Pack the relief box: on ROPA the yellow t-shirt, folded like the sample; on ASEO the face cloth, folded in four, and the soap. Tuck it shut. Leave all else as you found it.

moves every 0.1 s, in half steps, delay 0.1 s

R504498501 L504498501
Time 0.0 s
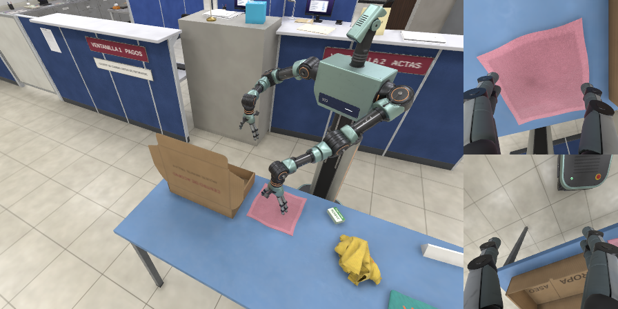C542 R523736565500600500566500425126t500425646i512574647m488574647e562676635 L551757442500600500434500575126t500575645i512426647m488426647e623684473

E509499
E531495
E563489
E597484
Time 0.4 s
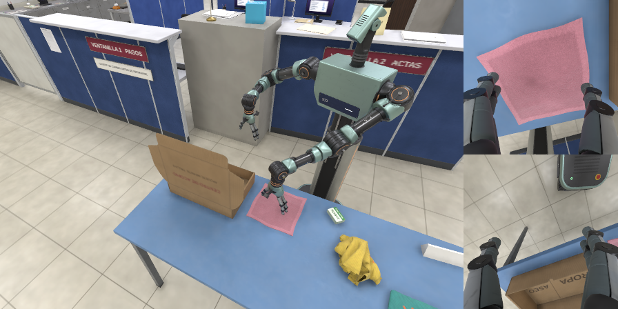C542 R523736565500600500566500425126t500425646i512574647m488574647e562676635 L551757442500600500434500575126t500575645i512426647m488426647e623683473

E624479
E639477
E643476
E632478
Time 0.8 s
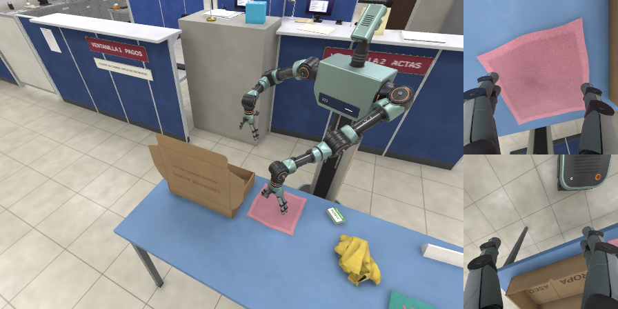C542 R523736566500600500566500425126t500425646i512574647m488574647e562676635 L551757442500600500434500575126t500575645i512426647m488426647e623683473

R503496500 E608482
E575488
hold
hold
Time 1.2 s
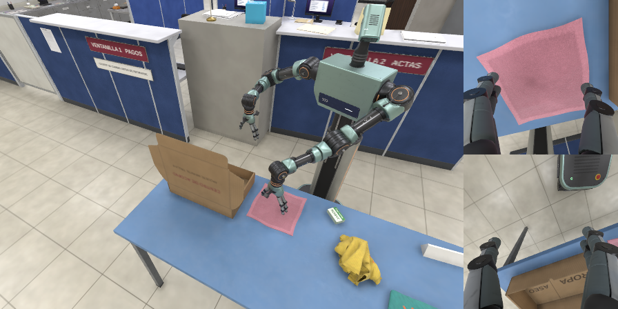C542 R523736565500600500566500424126t500425646i512574647m488574647e562676635 L551757442500600500434500575126t500575645i512426647m488426647e623683473

hold
hold
hold
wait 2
B502497504
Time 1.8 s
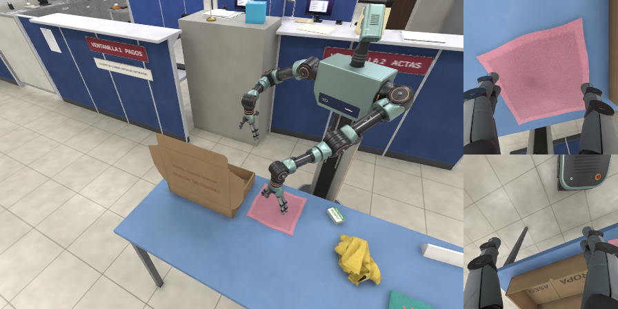C542 R523736565500600500566500425126t500425646i512574647m488574647e562676635 L551757442500600500434500575126t500575645i512426647m488426647e623683473

B506488515
L502498500 B513475531
B519463546
B525453559
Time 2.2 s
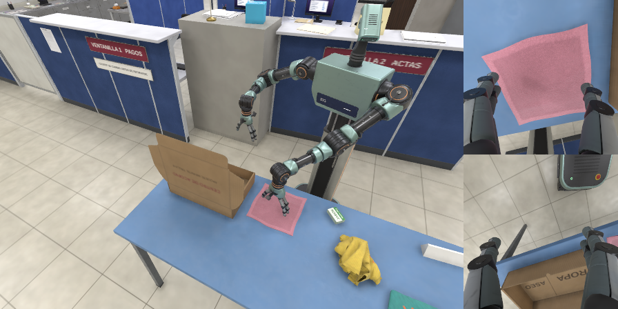C542 R517735560500600500570500429126t500425646i512574647m488574647e554676632 L552756438500600500430500571126t500575645i512426647m488426647e621683473

B529447566
B530446567
B529449566
B525455559
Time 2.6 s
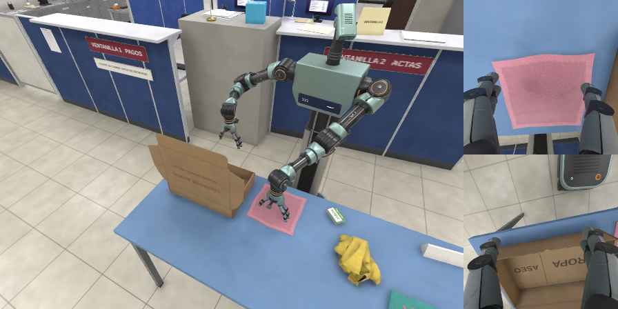C542 R490736540501600500582499443126t500425646i512574647m488574647e516676619 L548757427501600500417500557126t500575645i512426647m488426647e612683475

B521462550
B514473535
B508486519
hold
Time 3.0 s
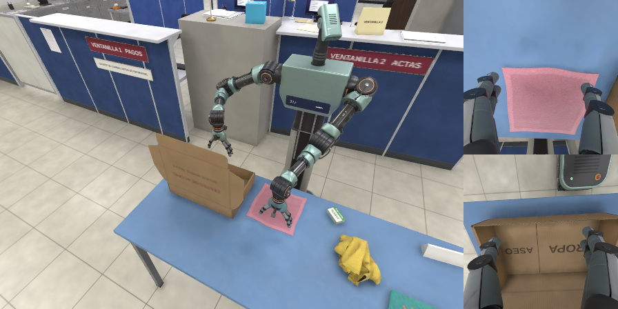C542 R478736523501600500589500455126t500425646i512574647m488574647e490676603 L550757418500600500411500545126t500575645i512426647m488426647e606684475

hold
hold
hold
hold
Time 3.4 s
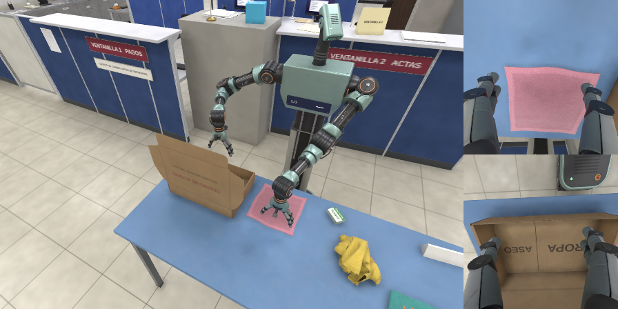C542 R479735523500600500589500455126t500425646i512574647m488574647e488675602 L552757418500600500411500545126t500575645i512426647m488426647e606684475

hold
hold
hold
hold
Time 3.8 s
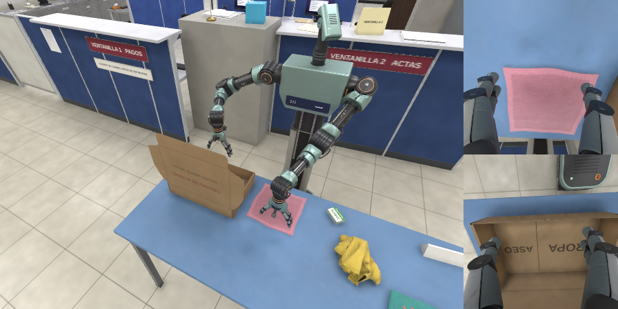C542 R478736522500600500589500455126t500425646i512574647m488574647e488676602 L550757418500600500411500545126t500575645i512426647m488426647e605683474

hold
E496501
E478507
E449519
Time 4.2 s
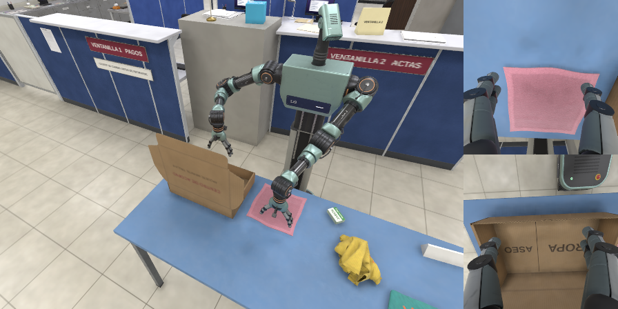C542 R478736523500600500589500455126t500425646i512574647m488574647e488676602 L551757418500600500411500545126t500575645i512426647m488426647e606683475

E417531
E395539
E392540
E409534
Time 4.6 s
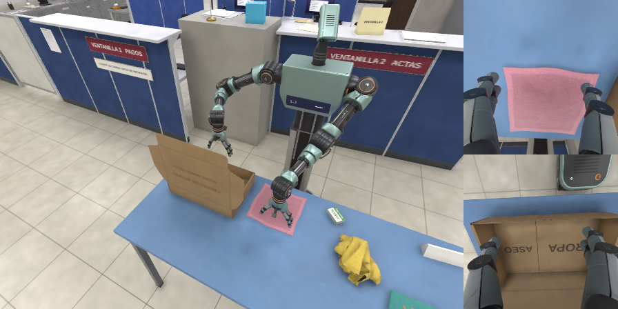C542 R478736522500600500589500455126t500425646i512574647m488574647e488676602 L551757418500600500411500545126t500575645i512426647m488426647e606683475

E441522
hold
hold
hold
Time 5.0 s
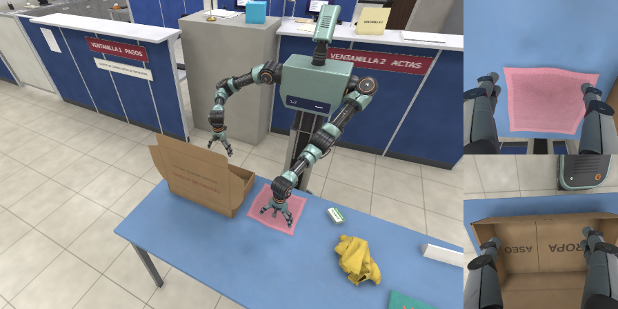C542 R478736523500600500589500455126t500425646i512574647m488574647e488676602 L551757418500600500411500545126t500575645i512426647m488426647e606683475

hold
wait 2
R519498475498510496500t500504500i500496500m500496500 L510498502501508502500t500496500i500504500m500504500
R536498446497520495500t500512500i500488500m500488500 L515498499499516503500t500488500i500512500m500512500
R549500428496524493500 L521498496500522504500t500488500i500512500m500512500
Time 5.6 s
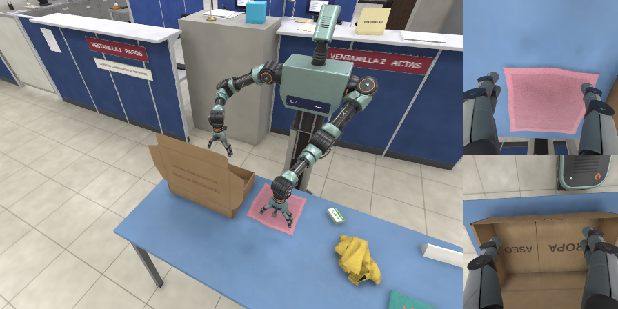C542 R479736521501600500588499453126t500426646i512573647m488573647e490680600 L551757419500600500412500547126t500574646i512427647m488427647e606684475

R552500425498526492500t500510499i500490499m500490499 L523500497500524504500t500490500i500511500m500511500
R552502425497528490500t500507499i500490499m500490499 L523500497500526504500t500493500i500511500m500511500
R551502427496530491500t500506500i500489500m500489500 L521500498500526504500t500494500i500511500m500511500
R549506428496530491500t500506500i500488500m500488500 L521500501500526504500t500495500i500511500m500511500
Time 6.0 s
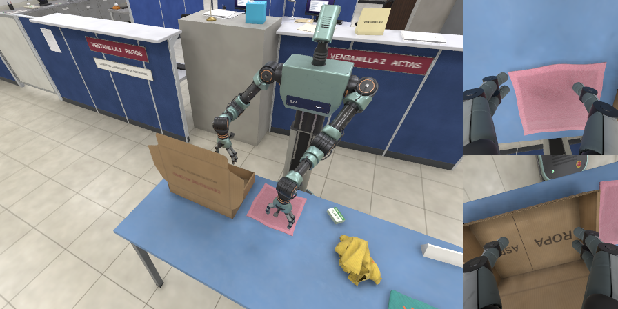C542 R489736505508600497577492437102t500440645i512558647m488558647e506703580 L555757417497600500421497561102t500561646i512442647m488442647e609689477

R547508429496530491500t500506500i500487500m500487500 L521500501500526504500t500494500i500511500m500511500
R546508432496530491500t500507500i500488500m500488500 L521500501500526504500t500493500i500511500m500511500
R546508432496530491500t500508500i500488500m500488500 L520500499500526504500t500492500i500511500m500511500
R543508438496530491500t500509500i500488500m500488500 L520502499500526504500t500491500i500512500m500512500
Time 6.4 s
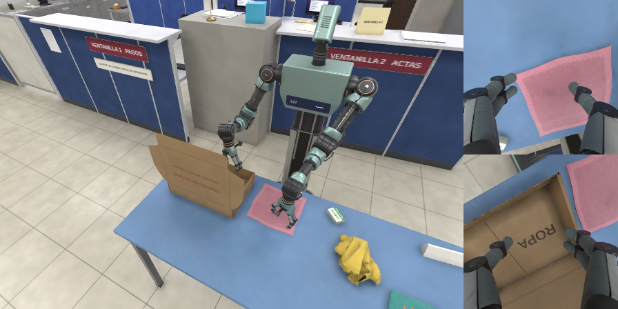C542 R499738489513599491560485421080t500447645i512544646m488544646e520711562 L559757417494600501435495576081t500553646i512455647m488455647e612693479

R539510440496530491500t500509500i500494500m500494500 L520502499500526504500t500491500i500511500m500511500
R537512444496530491500t500509500i500495500m500495500 L517502503500526504500t500491500i500505500m500505500
R537512448496530491500t500509500i500496500m500496500 L517502503500526504500t500492500i500504500m500504500
R534514452496530491500t500508500i500499500m500499500 L517502503500526504500t500489500
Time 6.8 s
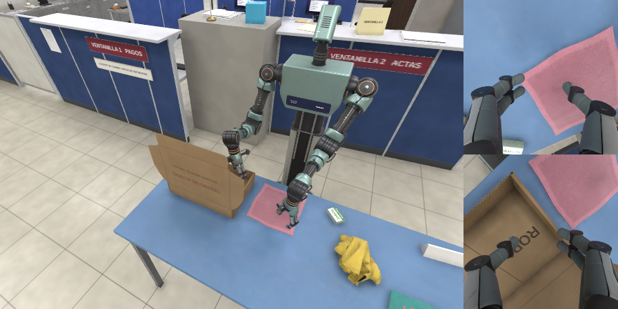C542 R508741476518597485540479411060t500457646i512534647m488534647e530713551 L562758417491600503451493587059t500543646i512467647m488467647e615696480

R530514453496530491500t500509499i500491499m500491499 L517502503500526504500t500496499i500506499m500506499
R528514457496530491500t500504500i500499500m500499500 L515504504502526504500i500501500m500501500
R526514462495530489500t500506499i500495499m500495499 L513504504502526504500t500495499i500503499m500503499
R522516464498530492500t500502500i500502500m500502500 L513504503499526503500t500484497i500510498m500510498
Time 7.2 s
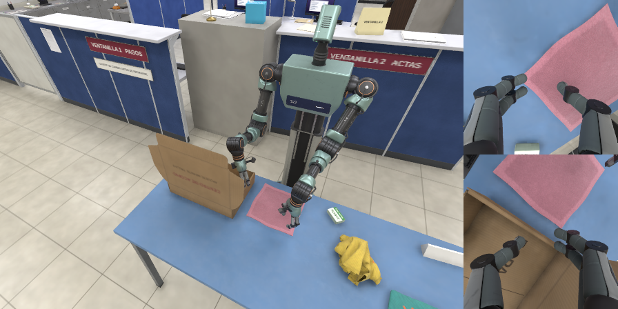C542 R514744465520596479518475405045t500467645i512528646m488528646e536713546 L565760417488599505469491595048t500536645i512471647m488471647e618698480

R521520467504526496500 L512506505497528504500t500496500i500499500m500499500
R521522467510524497500 L512506505496530504500
R520524470513524498500 L512510505496532504500
R520530472513524500500 L512512505496532502500t500503501
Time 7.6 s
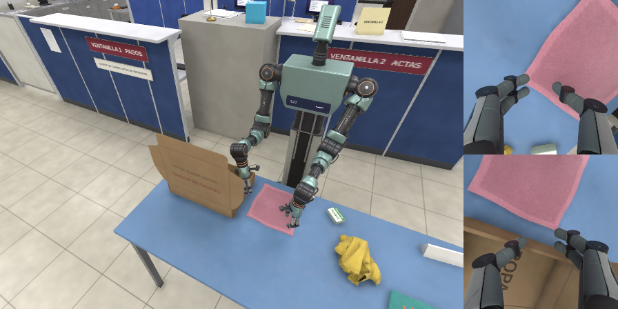C542 R519749457520595477497477403044t500469645i512530646m488530646e542712540 L567761418487599506490492599039t500529645i512473646m488473646e620699480

R519534470512524501500 L512514505496532502500
R518538473511524499500 L510516506495532503500
R515538477511524499500 L511518508496532504500
R512544480513526498500 L511520508497532504500
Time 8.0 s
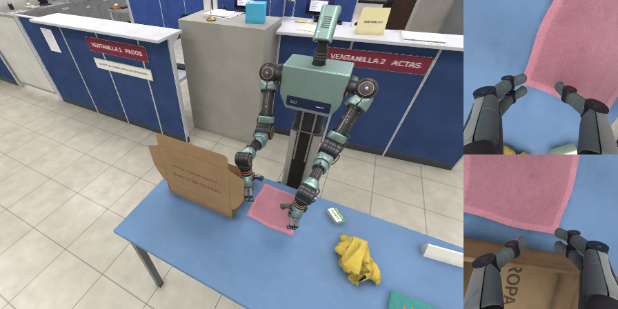C542 R522756451517597483479486403044t500469645i512530646m488530646e546709533 L569764419487599506513495599044t500532646i512470647m488470647e621701481

R511544481513526500500 L511520508496530502500
R510546484513524498500 L508520507495530503500
R506546486513524498500 L507520510495532503500
R504532491509516500500 L506514508498522501500
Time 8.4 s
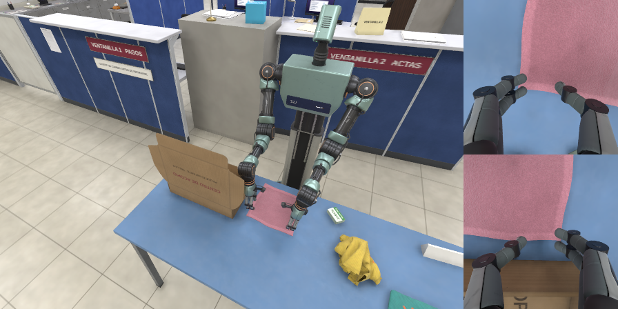C542 R525767447516598490462496408044t500469645i512530646m488530646e545705527 L571769420486599507536499593044t500532646i512470647m488470647e623702483

R504512498503506501500 L503506505500510500500
L501498502
hold
hold
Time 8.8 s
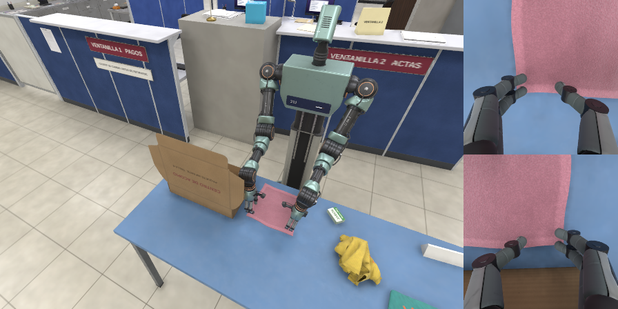C542 R525771445515599492455500411044t500469645i512530646m488530646e544703524 L572771421486599507546500589044t500532646i512470647m488470647e623703483

hold
hold
R500496504 L502496504
hold
hold
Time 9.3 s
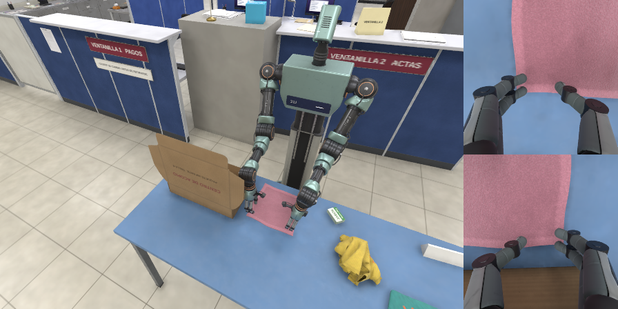C542 R525771446515599492455500411044t500469645i512530646m488530646e545704524 L572771421486599507546500589044t500532646i512470647m488470647e623703483

hold
hold
R500502500 L500500500
R501504497 L499504498
R500506496 L501506497
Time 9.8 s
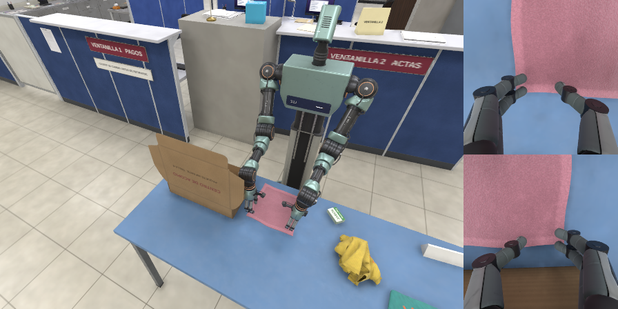C542 R525771446515599492455500411044t500469645i512530646m488530646e544704524 L572771421486599507546500589044t500532646i512470647m488470647e623703483

R498508496 L501508497
R498508496 L499508498
R499508498 L499508498
R500508500 L500508500
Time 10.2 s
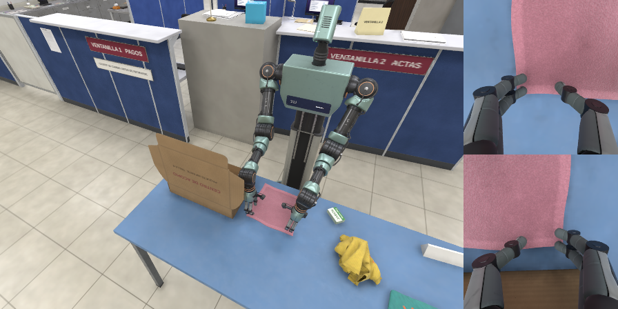C542 R525773444515599492455500411044t500469645i512530646m488530646e543703523 L572773420486599507546500589044t500532646i512470647m488470647e623702481

R500510500 L500508500
R500510500 L501508502
R501508502 L501508502
R501508502 L501510502
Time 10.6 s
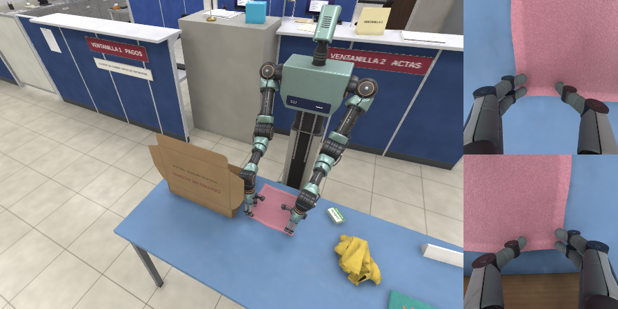C542 R525776444515599492455500411044t500469645i512530646m488530646e543702522 L571776420486599507546500589044t500532646i512470647m488470647e623701480

R501508502 L501510502
R501498502 L501498502
hold
Rm500501501 Lm500499501
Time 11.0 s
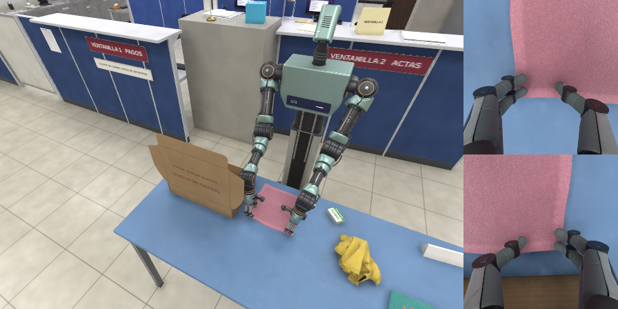C542 R524777444515599492455500411044t500469645i512530646m488530646e542702522 L571777419486599507546500589044t500532646i512470647m488470646e623701480

Rm500501501 Lm500499501
Rm500502501 L502498504m500498501
hold
Rm500502501 Lm500498500
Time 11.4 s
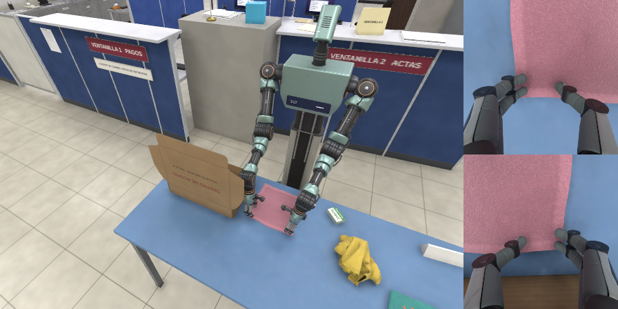C542 R524777444515599492455500411044t500469645i512530646m488530646e542702522 L571776419486599507546500589044t500532646i512470647m488470647e623701480

R501500502 L501500502m500498500
R501502502 L501502502
R503504501m500502501 L501502502
L501502502
Rm500503501 L501504502
hold
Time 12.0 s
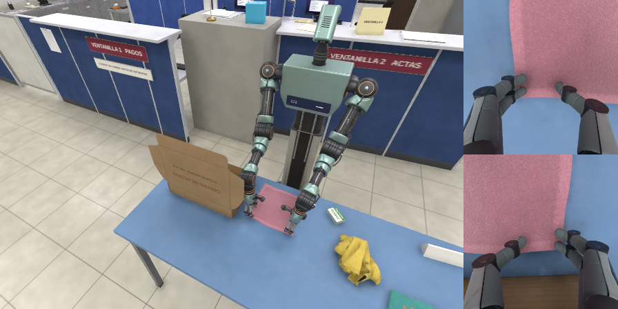C542 R525777444515599492455499411044t500469645i512530646m488530647e542702522 L571777420486599507546500589045t500532646i512470647m488470646e623701480

hold
R501504502 L499504503
Rm500504501
Lm500497501
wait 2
R503506501500500500500 L501504502500500500500
R504506503500502504500m500505501 L500506504495498498500
R504506503500502509500 L500506504491498496500m500497502
L500504504493500495500
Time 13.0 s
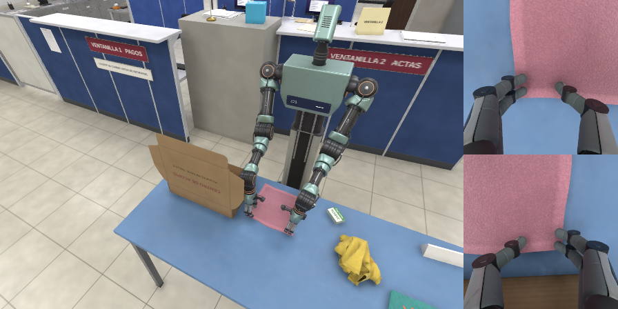C542 R525777444513599491454498411044t500469645i512530646m488529646e543702522 L571777420487599505545502589044t500532646i512470646m488470646e623701481

R501504502502500504500m500505501 Lm500497501
Rt500499501 Lt500501500
R501506502
hold
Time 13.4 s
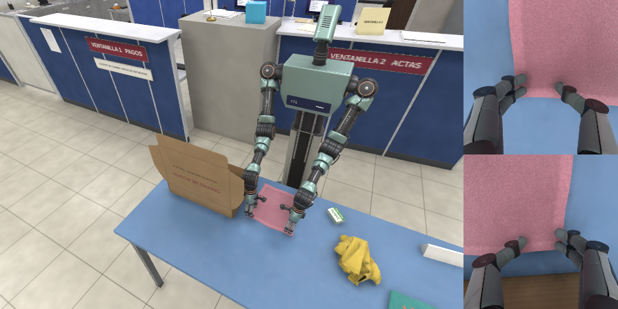C542 R525777444509599491454497411045t500469645i512530646m488530646e545702522 L571777420489599502545504589044t500531645i512470647m488469647e622702483

hold
Rt500505500i500496500m500497500 Lt500496500i500505500m500504500
Rm500496500 Lm500505500
Rt500505500i500496500m500495500 Lt500496500i500505500m500506500
Rt500505500i500496500m500495500 Lt500496500i500505500m500506500
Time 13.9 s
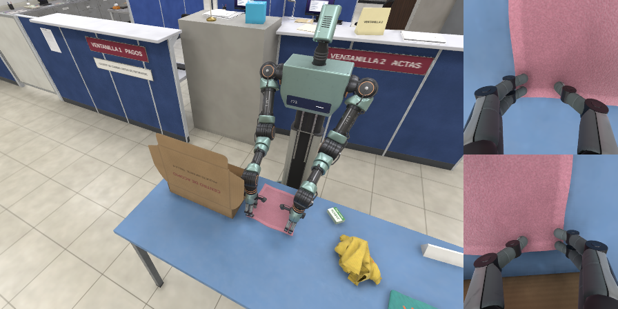C542 R525777444509599491454497411041t500471646i512528646m488530646e545702522 L571777420489599502545504589041t500530645i512473647m488471647e622702483

R502504504t500505500i500496500m500495500 Lt500496500i500505500m500506500
Rt500505500i500496500m500495500 Lt500496500i500505500m500506500
R502506504t500505500i500496500m500495500 Lt500496500i500505500m500506500
Rt500505500i500496500m500495500 Lt500496500i500505500m500506500
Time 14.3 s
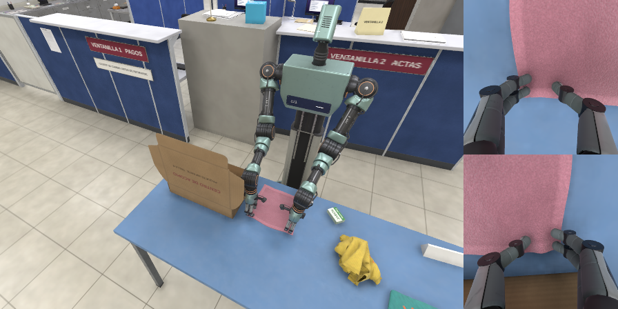C542 R525777444509599492454497411032t500476646i512523646m488526646e545702522 L571777420489599501545504589032t500526645i512478647m488476647e622702483

Rt500505500i500496500 Lt500496500i500505500m500506500
Rt500505500i500496500m500496500 Lt500496500i500505500m500506500
Rt500505500i500496500m500496500 L504506503t500496500i500505500m500505500
Rt500505500i500496500m500496500 Lt500496500i500505500m500505500
